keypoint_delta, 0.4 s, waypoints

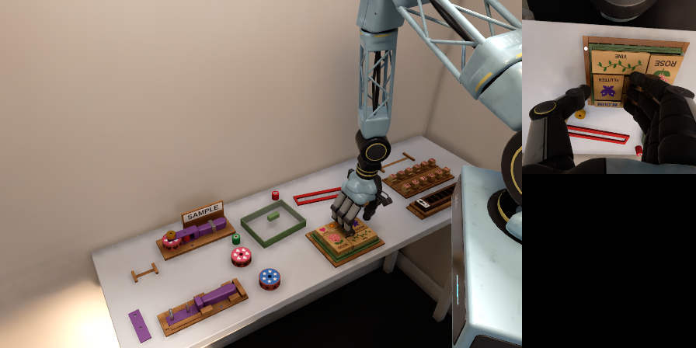R 293 856 937, -2 100 1, -87 -1 -50, 61, tips 0 -44 176, 30 42 177, 0 41 178, -30 40 178. Base. Camera 915, 0 59 81, 100 0 0

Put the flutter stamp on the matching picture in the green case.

R500494500504499502496499498t500499500i500500500m500501500r500501500 B500500500
